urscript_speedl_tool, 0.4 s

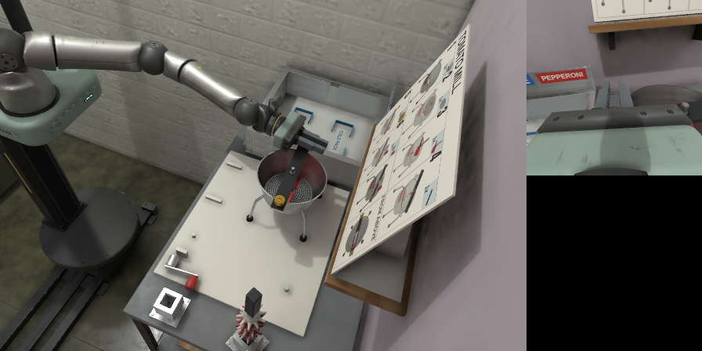R 207 725 696, 89 7 -46, -46 -1 -89, 15. Base. Camera 918, 6 78 63, 100 -7 0

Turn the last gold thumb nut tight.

speedl(in_tool([0.000, 0.002, -0.095, 0.00, -0.01, 0.32]), a=5)
rq_move(219)
set_base([0.000, 0.000, 0.000])
